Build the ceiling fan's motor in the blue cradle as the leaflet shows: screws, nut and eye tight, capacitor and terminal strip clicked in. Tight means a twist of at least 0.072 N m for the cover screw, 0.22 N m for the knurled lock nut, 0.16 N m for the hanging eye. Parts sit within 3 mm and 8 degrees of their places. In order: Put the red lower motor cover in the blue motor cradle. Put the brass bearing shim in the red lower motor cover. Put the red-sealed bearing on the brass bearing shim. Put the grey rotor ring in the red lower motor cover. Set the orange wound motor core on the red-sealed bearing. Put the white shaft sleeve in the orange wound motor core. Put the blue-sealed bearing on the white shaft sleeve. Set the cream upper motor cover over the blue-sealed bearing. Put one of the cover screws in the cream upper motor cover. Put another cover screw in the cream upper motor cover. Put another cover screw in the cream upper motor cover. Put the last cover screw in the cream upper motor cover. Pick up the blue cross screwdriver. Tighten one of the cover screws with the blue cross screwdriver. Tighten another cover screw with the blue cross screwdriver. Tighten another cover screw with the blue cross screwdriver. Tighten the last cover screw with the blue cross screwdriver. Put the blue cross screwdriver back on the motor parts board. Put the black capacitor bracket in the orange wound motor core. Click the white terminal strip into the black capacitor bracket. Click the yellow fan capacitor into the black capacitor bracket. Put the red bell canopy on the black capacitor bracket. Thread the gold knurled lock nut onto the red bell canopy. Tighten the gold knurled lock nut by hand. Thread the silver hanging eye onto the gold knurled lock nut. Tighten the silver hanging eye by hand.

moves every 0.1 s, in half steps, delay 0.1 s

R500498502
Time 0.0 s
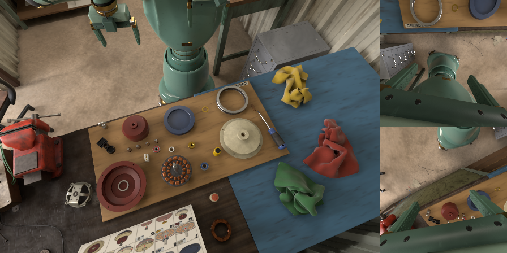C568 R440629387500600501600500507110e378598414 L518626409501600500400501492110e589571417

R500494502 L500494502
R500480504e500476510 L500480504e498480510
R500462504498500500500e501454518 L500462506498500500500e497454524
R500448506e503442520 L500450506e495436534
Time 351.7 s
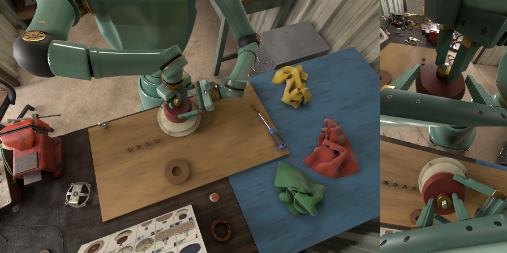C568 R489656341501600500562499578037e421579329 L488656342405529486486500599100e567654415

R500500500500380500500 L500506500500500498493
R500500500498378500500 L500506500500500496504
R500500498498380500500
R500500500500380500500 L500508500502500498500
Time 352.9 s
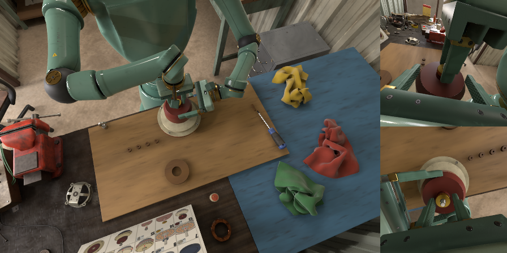C568 R489656341500600501408501461037e419605327 L488656341405529486486500599099e566654415

R500500500498380500500
R500502500498396500462
R500500500500474500500
R500500500500560500500e498484496
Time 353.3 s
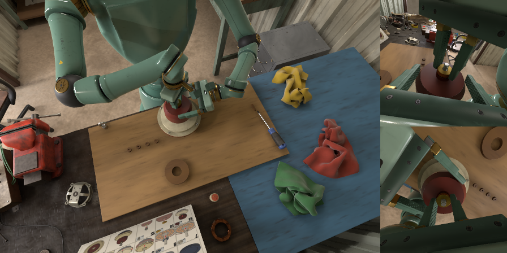C568 R489656341501600500460501408029e419613328 L489656341405529486486499599099e567654415

R500500500502604500500
R500500500502612500500
R498500500502612500500
R498500502502612500500e498466496
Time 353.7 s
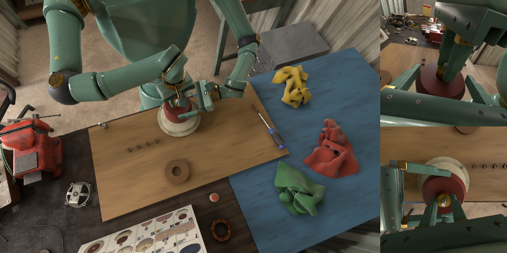C568 R489656341501600500410501457028e419607327 L488656341405529486486500599099e566654415

R498502500502612500500
R498502500502612500500
R498502500502612500500
R498502500502612502500
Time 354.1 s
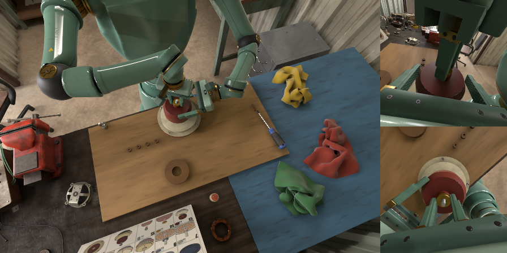C568 R489656341501600500407501536028e418600326 L488656342405529486486500599099e566654415

R498502500502612502500
R498502500500612502500e506464504
R496502502500612502500
R496502502502612502500
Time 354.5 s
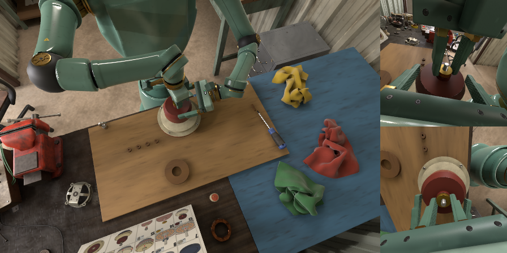C568 R489656341501600500463500593028e419591327 L488656342405529487486500599099e566654415

R496502502502612502500 L502508500
R498502502502612502500
R498502502502612502500
R496502502502608502500
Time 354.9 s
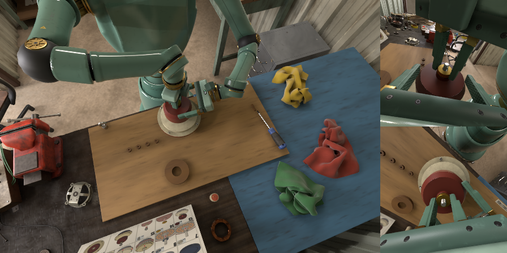C568 R490656341501600500542500591028e420583328 L488656342405529487486500599099e566654415

R496504502502598500500e506474508
R496504502500588500500
R498504502500584502500
R498504502502576502500 L504508500502500496504
